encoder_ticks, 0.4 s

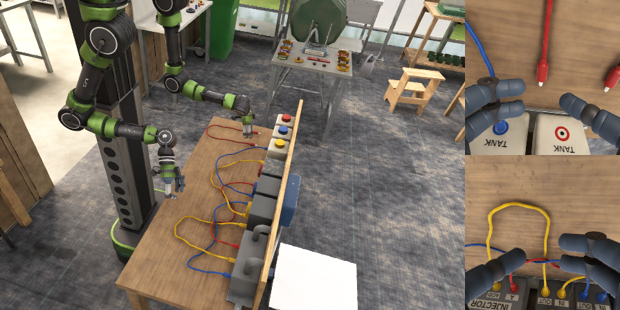R joints -9 -37 122 -51 -77 -70, 300 -296 939, 33 -12 -94, -5 99 -14, 29, tips 0 -24 129, 12 23 131, -12 23 131. L joints -6 -5 95 -42 -84 -74, 483 258 895, 26 1 -97, -4 100 0, 31, tips 0 24 130, 12 -24 130, -12 -23 130. Torso joints 784. Base. Camera 650 -1029 1895, -14 73 -67, 96 26 8
1949,1628,3440,1463,1170,1250,29,0,-24,129,12,23,131,-12,23,131,1980,1995,3125,1570,1091,1209,31,0,24,130,12,-24,130,-12,-23,130,784,0,0,2048

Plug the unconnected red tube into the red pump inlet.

1948,1628,3441,1463,1169,1249,30,0,-23,130,12,23,131,-12,23,131,1982,2042,2991,1561,1156,1268,30,0,25,129,12,-23,130,-12,-24,130,784,0,0,2048
